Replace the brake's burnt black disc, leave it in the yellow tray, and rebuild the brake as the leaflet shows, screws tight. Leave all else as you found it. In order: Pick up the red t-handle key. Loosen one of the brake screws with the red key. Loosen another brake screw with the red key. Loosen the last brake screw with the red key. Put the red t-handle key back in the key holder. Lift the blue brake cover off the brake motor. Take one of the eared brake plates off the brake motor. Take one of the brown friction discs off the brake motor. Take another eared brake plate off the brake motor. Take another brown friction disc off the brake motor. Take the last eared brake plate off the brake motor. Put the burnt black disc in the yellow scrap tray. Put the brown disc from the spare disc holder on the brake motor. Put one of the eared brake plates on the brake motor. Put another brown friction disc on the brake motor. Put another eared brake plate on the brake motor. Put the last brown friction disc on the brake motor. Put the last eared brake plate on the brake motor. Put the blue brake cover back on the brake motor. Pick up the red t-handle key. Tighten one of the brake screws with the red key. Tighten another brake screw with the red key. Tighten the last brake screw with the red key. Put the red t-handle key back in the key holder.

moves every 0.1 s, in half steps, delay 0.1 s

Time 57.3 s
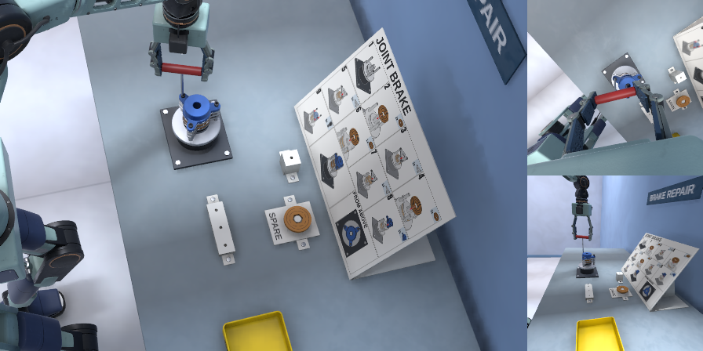C564 R490834465500600500600500497078e427730414

R502502501500410500500
R502502501500400500500
R504504501498398499500
R504504501498398499500
R504502499500408500500
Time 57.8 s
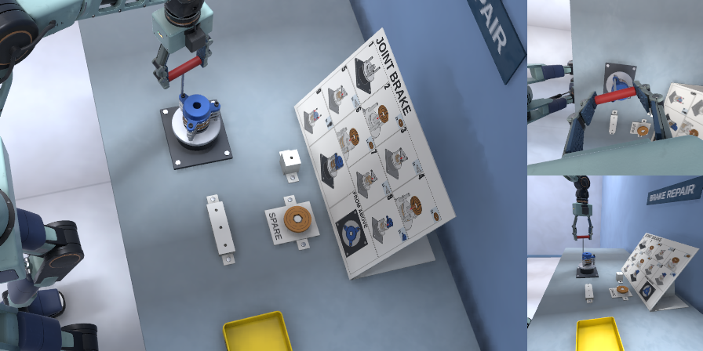C564 R490834465500600500574500567078e429730412

R503502499500442500500
hold
hold
hold
hold
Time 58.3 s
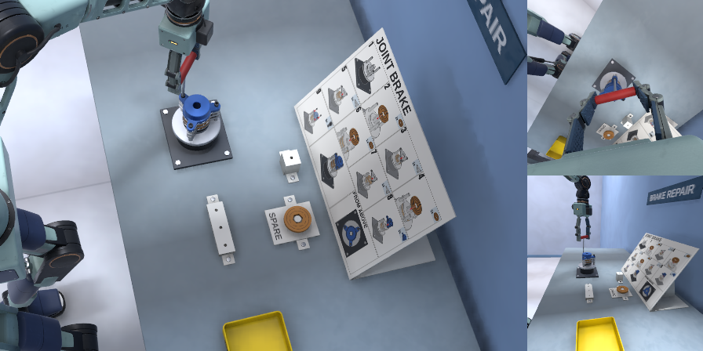C564 R491834465500600500538500592078e431731411

hold
R498502499
hold
hold
R498496499
R498492499499508502500
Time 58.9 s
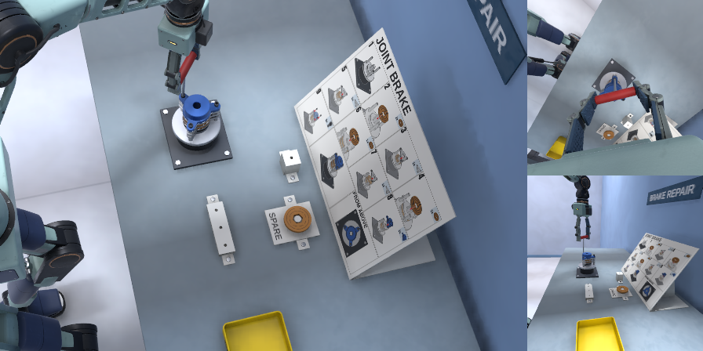C564 R491834465500600500538500592078e430730411

R498494499500548500500
R498498499500590500500
R496498499500608500500
R498498499502612501500
R498500499502610501500
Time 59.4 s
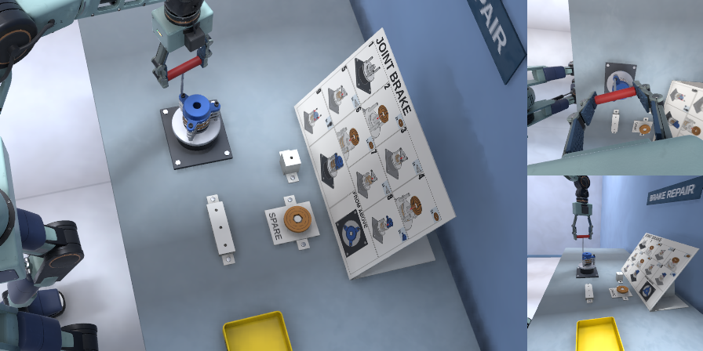C564 R490833465500600500588500548078e428730413

R497500501500604500500
R497500501500566500500
R499500502500524500500
hold
R500500500
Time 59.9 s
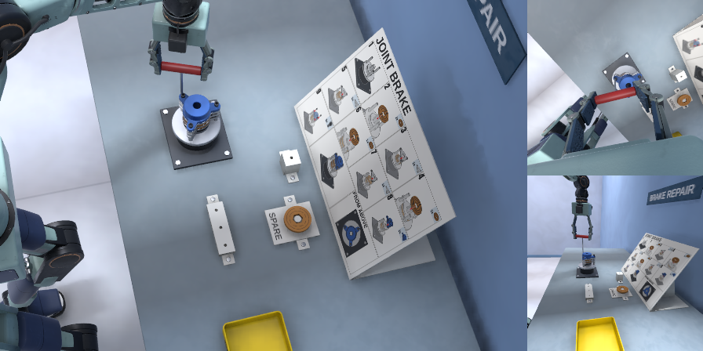C564 R490833465500600500599500489078e426730414

R500498500
R500488500
R501480496
R511484476
R520496461
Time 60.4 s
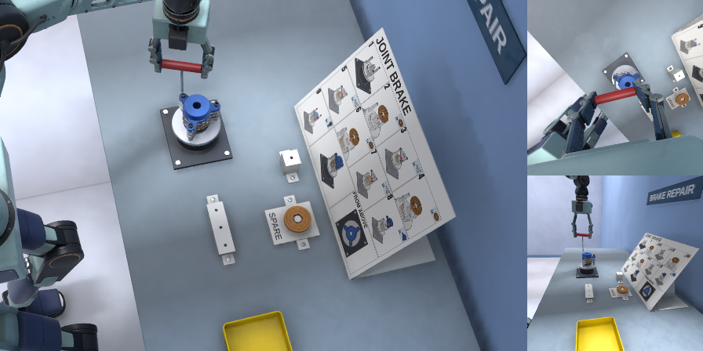C564 R491830463500600500599500489078e426729413

R517500470
hold
hold
hold
R490502522500490500500
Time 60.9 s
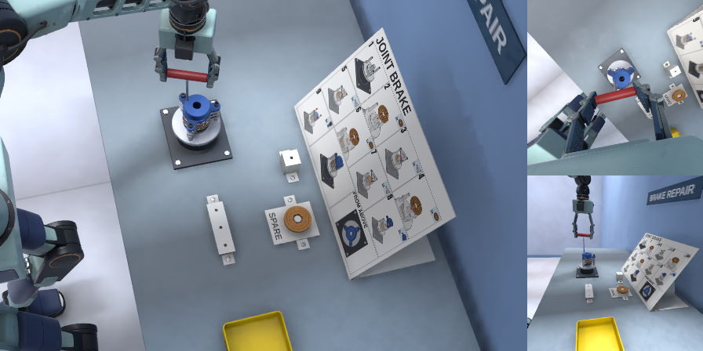C564 R493830459500600500599500489078e426729412

R482504538500482500500
R487510531e506506506
R497516509500496500500e508504501
hold
R498504499
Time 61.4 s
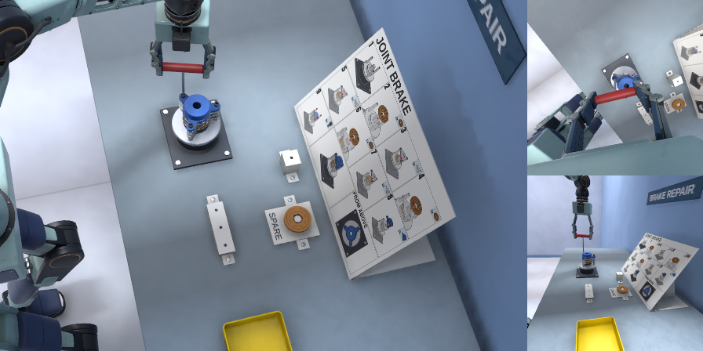C564 R490832465500600500600500498078e427730414

hold
hold
R502502501
R502506501
R500510500
R500512500
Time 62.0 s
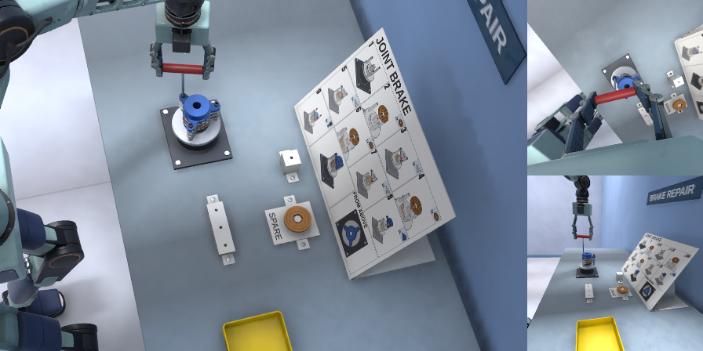C564 R490833465500600500600500498078e428730414

R500508500
hold
hold
R500506500500484500500
R500504500500464500500
